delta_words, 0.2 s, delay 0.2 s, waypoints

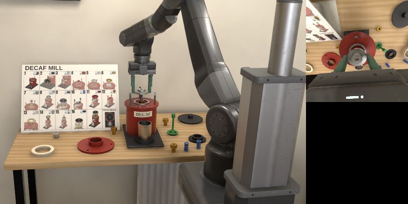R -34 456 1526, 0 100 0, 99 0 17, 58. Base. Camera 652, 1 32 95, 100 -3 0

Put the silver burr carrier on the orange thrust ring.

R right 1 down 1 tipaway 0 close 8 B500500499
